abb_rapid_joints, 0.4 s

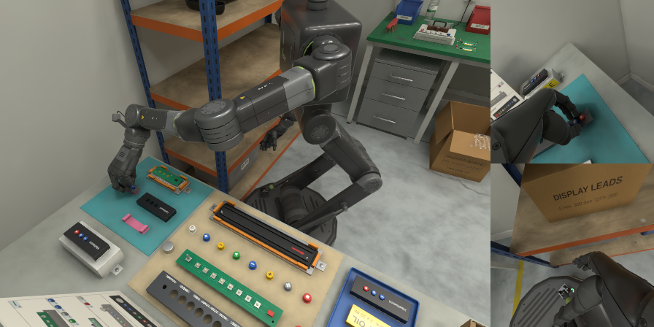R joints -46 6 8 82 88 -14 1, 72 -258 507, 36 66 -66, 42 -75 -51, 96, tips 15 -12 123, 21 106 124, 4 106 125, -13 107 122, -28 104 102. L joints 81 27 -98 69 48 -79 102, 619 242 832, 0 0 -100, -64 -77 0, 14, tips 16 -32 124, 23 -60 124, 6 -62 125, -10 -40 61, -21 -39 55. Torso joints 292. Base. Camera 315 911 1502, -7 -73 -68, -99 11 -1
T_ROB_R: MoveAbsJ [-45.8,6.0,8.3,81.8,87.9,-13.5,1.3], vmax, fine, tool0;
T_ROB_R: g_MoveTo 96.0;
T_ROB_R: Set_thumb [15.0,-12.1,123.1];
T_ROB_R: Set_index [21.1,105.7,124.2];
T_ROB_R: Set_middle [4.0,106.3,125.3];
T_ROB_R: Set_ring [-12.5,106.7,121.6];
T_ROB_R: Set_little [-28.1,104.4,102.2];
T_ROB_L: MoveAbsJ [81.4,27.3,-98.4,69.2,47.9,-79.4,102.3], vmax, fine, tool0;
T_ROB_L: g_MoveTo 13.6;
T_ROB_L: Set_thumb [15.8,-32.4,123.8];
T_ROB_L: Set_index [23.3,-60.2,124.3];
T_ROB_L: Set_middle [5.8,-61.9,124.9];
T_ROB_L: Set_ring [-9.7,-39.8,61.2];
T_ROB_L: Set_little [-21.0,-39.3,55.3];
Set_torso [292.0];
Set_base [0.0,0.0,0.0];

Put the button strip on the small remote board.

T_ROB_R: MoveAbsJ [-45.8,6.0,8.3,81.8,88.0,-13.5,1.2], vmax, fine, tool0;
T_ROB_R: Set_thumb [14.9,-12.0,123.1];
T_ROB_L: MoveAbsJ [83.4,31.1,-97.4,80.5,48.1,-86.2,106.7], vmax, fine, tool0;
T_ROB_L: g_MoveTo 0.0;
T_ROB_L: Set_thumb [16.1,-35.4,123.1];
T_ROB_L: Set_index [23.2,-59.6,124.0];
T_ROB_L: Set_middle [6.1,-60.4,124.0];
T_ROB_L: Set_ring [-9.7,-40.7,58.0];
T_ROB_L: Set_little [-21.1,-40.3,53.1];
Set_base [-0.1,-0.1,0.0];
